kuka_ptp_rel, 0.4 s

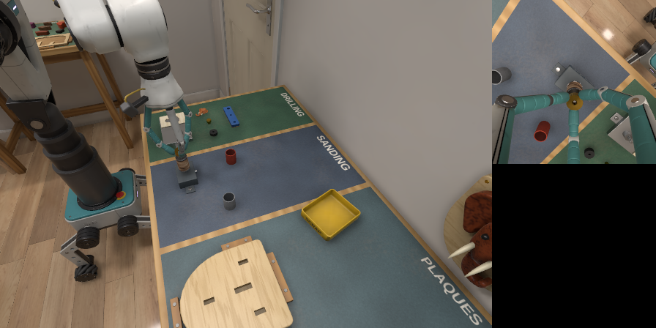R joints 156 -5 133 131 45 38 0, 415 -413 107, 1 0 -100, -19 98 0, 17, tips 0 -14 198, 14 6 199, -13 7 199. Torso joints 259. Base. Camera 431 -893 534, 21 65 -73, 94 -33 -2

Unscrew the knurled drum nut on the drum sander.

PTP_REL {A1 0.19, A2 0.42, A3 0.02, A4 -0.14, A5 -0.52, A6 0.05, A7 -47.15}
GRIP(20.4)
